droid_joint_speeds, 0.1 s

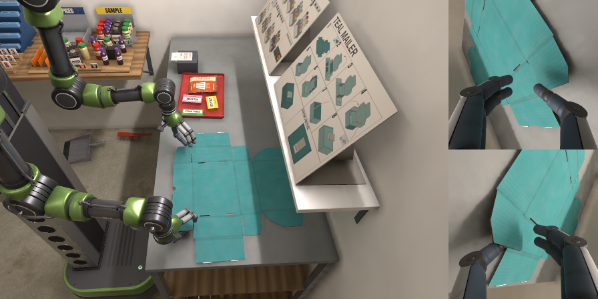R joints 11 -13 106 1 -93 -57, 440 -208 876, 45 48 -75, 52 54 66, 34, tips 0 -26 146, 12 25 146, -12 25 147. L joints -1 -15 111 1 -95 -42, 435 150 892, 48 -45 -75, -55 52 -66, 34, tips 0 26 145, 12 -25 147, -12 -25 147. Torso joints 737. Base. Camera 517 -656 1806, 6 64 -77, 100 -6 2

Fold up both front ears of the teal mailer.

[0.00, 0.00, 0.00, 0.00, 0.00, 0.00, 0.73, 0.000, 0.000, 0.000, 0.000, 0.000, 0.000, 0.000, 0.000, 0.000, -0.89, 0.19, -0.21, -0.04, 0.02, 0.91, 0.73, 0.000, 0.000, 0.000, 0.000, 0.000, 0.000, 0.000, 0.000, 0.000, 0.000, 0.000, 0.000, 0.00]
